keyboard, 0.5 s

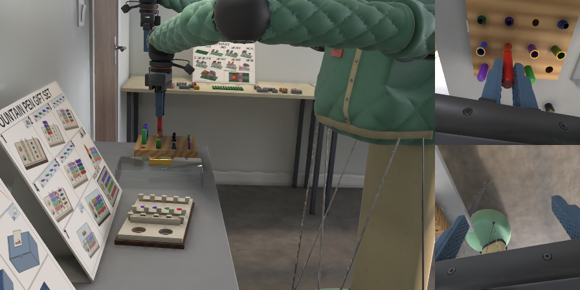R -248 117 1820, 0 100 0, -8 0 100, 110. L -158 283 1456, 0 100 0, -10 0 -100, 14. Camera 422, 1 25 97, 100 -5 0

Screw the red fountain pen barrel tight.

L> a1 r3 e45 x14
